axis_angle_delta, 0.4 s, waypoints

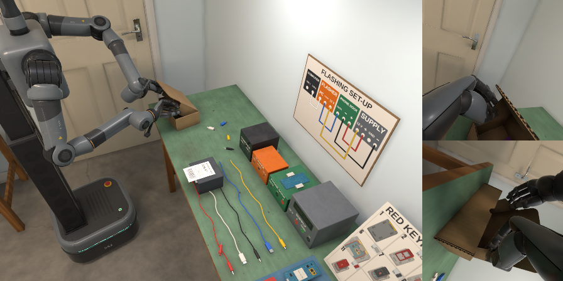R 556 -213 108, 93 -28 -24, 30 95 8, 0, tips 15 33 123, 23 47 124, 6 47 122, -12 35 112. L 561 -41 133, 84 -16 -52, -20 -98 -2, 3, tips 17 -41 123, 25 -62 125, 6 -61 125, -14 -62 119. Base. Camera 73 -1282 990, 39 62 -68, 84 -54 0

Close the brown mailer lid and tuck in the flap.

right position: 0.0 0.0 -0.5; rotation: 0.24 0.96 0.16 1.4; thumb: 0.4 2.5 -0.9; index: -0.1 -1.3 -0.6; middle: 0.0 -0.3 -0.2; ring: -0.1 1.1 0.8
left position: -5.0 -0.2 3.8; rotation: 0.56 0.32 -0.77 16.7; gripper: 4.5; thumb: 0.0 2.7 0.1; index: 0.2 -2.1 0.0; middle: 0.0 -1.8 0.0; ring: -0.1 -1.7 0.2
base: 0.0 0.0 0.0
